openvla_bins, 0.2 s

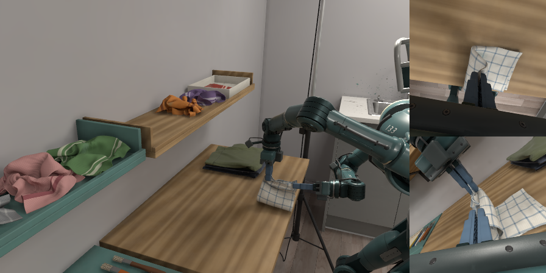R 348 188 1296, -94 -3 35, 35 12 93, 3. L 249 158 1327, 0 94 34, 44 -30 84, 3. Base. Camera 1509, 1 -94 -33

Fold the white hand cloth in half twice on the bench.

131 125 139 103 131 138 1 131 126 140 128 107 121 0 128 128 128
